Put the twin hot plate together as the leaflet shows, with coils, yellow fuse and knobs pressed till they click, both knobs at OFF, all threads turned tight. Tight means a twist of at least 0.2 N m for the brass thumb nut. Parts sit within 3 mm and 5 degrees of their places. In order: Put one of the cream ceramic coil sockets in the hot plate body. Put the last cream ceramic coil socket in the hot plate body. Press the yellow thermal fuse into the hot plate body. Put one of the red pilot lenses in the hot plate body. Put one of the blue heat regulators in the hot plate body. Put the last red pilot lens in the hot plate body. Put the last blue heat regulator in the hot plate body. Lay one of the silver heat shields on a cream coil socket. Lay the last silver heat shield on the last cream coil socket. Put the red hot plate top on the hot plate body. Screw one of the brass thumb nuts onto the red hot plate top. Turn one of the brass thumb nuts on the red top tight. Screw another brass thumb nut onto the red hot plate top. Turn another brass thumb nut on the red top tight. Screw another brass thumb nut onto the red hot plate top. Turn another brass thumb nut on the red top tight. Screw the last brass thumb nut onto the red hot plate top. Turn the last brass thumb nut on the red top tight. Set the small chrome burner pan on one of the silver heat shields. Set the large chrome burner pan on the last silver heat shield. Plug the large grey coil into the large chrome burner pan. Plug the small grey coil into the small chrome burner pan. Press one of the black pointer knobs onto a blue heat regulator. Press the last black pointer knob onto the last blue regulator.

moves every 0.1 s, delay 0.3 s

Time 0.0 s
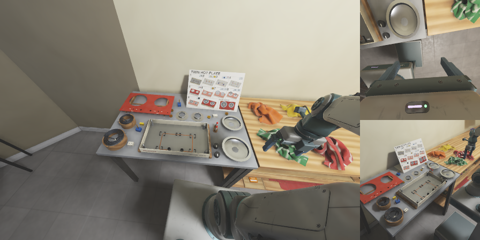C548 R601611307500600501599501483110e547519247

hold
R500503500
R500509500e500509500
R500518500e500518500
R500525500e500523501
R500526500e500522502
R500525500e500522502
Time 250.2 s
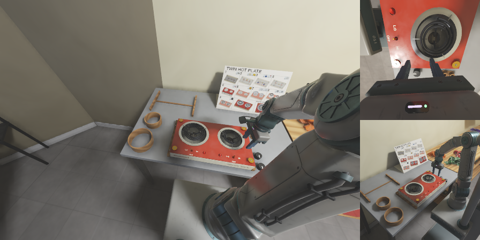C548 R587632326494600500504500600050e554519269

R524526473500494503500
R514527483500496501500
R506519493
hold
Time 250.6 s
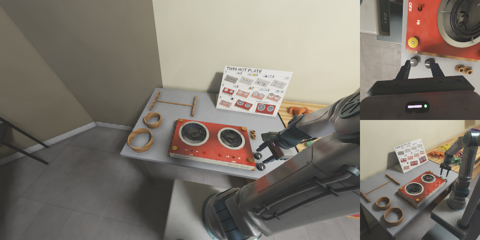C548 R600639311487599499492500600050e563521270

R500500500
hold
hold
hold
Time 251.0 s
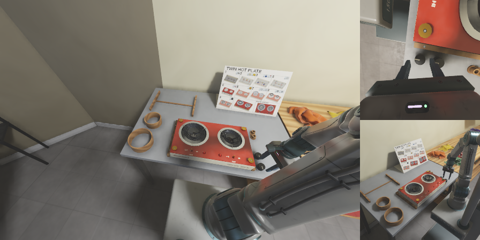C548 R603645308486599499490500599050e567522271

R500508500500501500500
R500515500
R500520500500501501500
R500518500
R500513500
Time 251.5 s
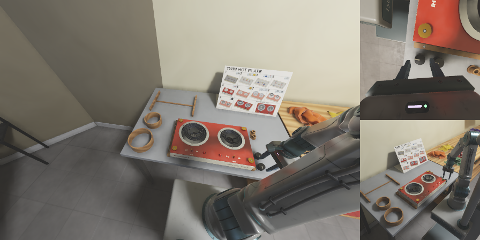C548 R603647308486599499491500600050e570523272

R500506500
R500502500
hold
hold
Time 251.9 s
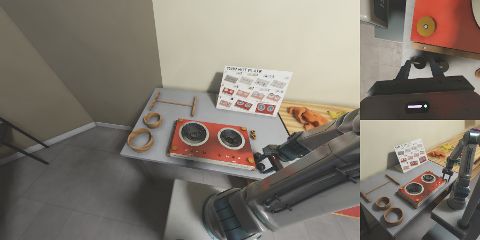C548 R603654308485599499491500600050e575525273

R500500500500500500460
R500500500500500500460
R500500500500500500467
hold
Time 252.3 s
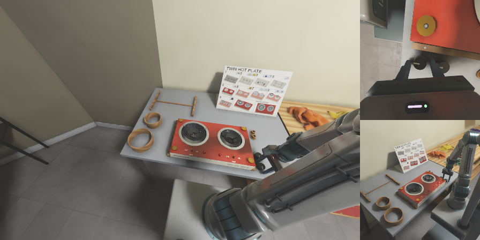C548 R603654308485599499491500600045e575525273

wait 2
R499483500
R497466500
R492453501
R486452503500500500500
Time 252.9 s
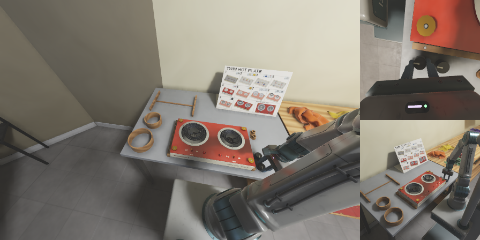C548 R603652307485599499491500600032e573524273

R475458505
R464467506
R455481508
R450492509
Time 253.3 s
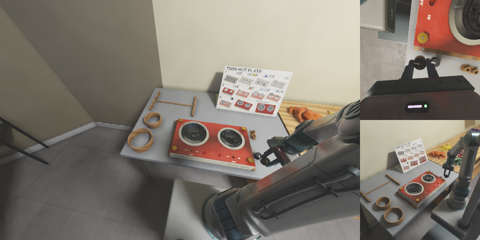C548 R597633309486599500491499600032e554519267

R448500509500499501500
R448502509
R454502508
R463502507500500501500
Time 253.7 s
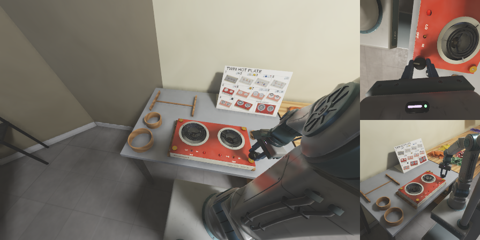C548 R578629312486599499491499600032e539518262

R479503504
R492504502
hold
hold
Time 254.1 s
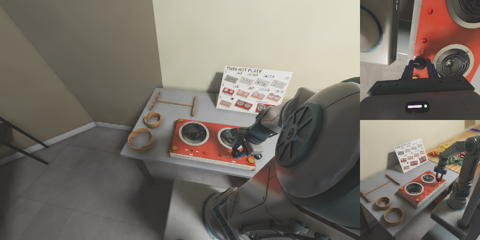C548 R563630315485599499490499600032e532518259

hold
R509504500
R515508500
R513509500
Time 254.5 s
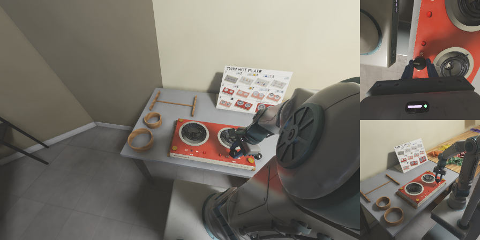C548 R562630315485599499490499600032e533518259

R505507500
R500507500500500499500
R500506500
R500504500
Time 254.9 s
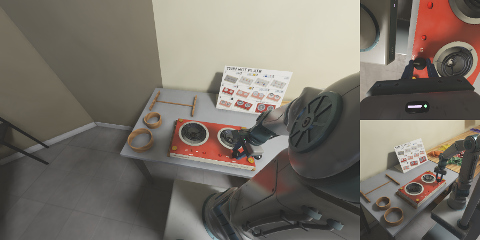C548 R566634315485599499490499600032e538518262

hold
hold
hold
R500503500
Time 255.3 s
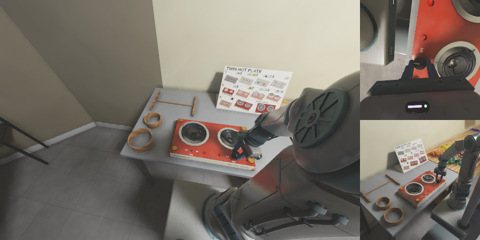C548 R566635315485599499490499600032e539518263

R500506500
R500508500
R500508500
R500508500
R500508500
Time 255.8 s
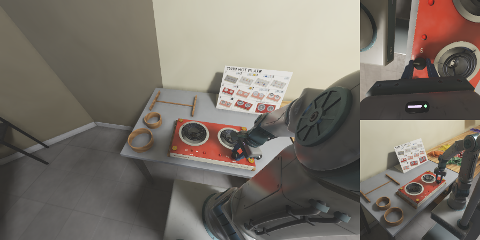C548 R566637315485599499490499600032e541518264

R501508500
R500510500
R500511500
hold
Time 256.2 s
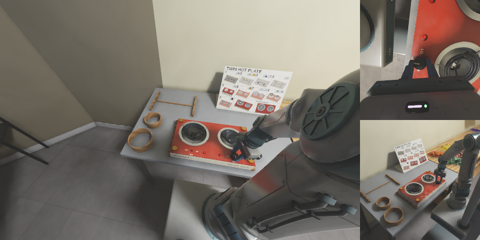C548 R566639315485599499490499600032e543518265

hold
R501507500
R501504500
R501501500
R501499500
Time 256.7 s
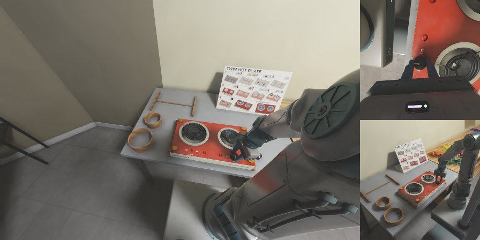C548 R566639316485599499490499600032e543518265

R501498501
hold
hold
R500500500
